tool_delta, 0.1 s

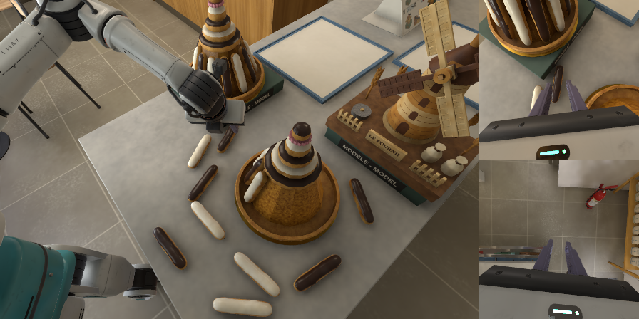R 9 294 -359, 14 97 -22, -84 0 -55, 32. L -60 534 445, 9 90 42, 99 -4 -13, 37. Base. Camera 608, -4 84 53, 100 5 0

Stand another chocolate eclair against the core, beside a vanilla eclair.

R500500500 L510495503491521521500 B500500500
